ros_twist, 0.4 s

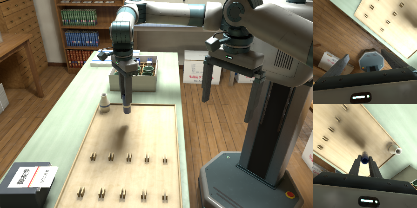R 600 -335 130, 0 0 -100, -19 -98 0, 29. L 550 67 257, 0 0 -100, 0 -100 0, 128. Base. Camera 1094 366 632, -58 -62 -53, -73 68 0

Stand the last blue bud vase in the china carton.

right_twist: {linear: {x: -0.028, y: -0.035, z: 0.094}, angular: {x: -0.01, y: -0.01, z: 0.04}}
right_gripper: {position: 0.021}
left_twist: {linear: {x: 0.000, y: 0.000, z: 0.000}, angular: {x: 0.00, y: 0.00, z: 0.00}}
left_gripper: {position: 0.128}
cmd_vel: {linear: {x: 0.000, y: 0.000}, angular: {z: 0.000}}
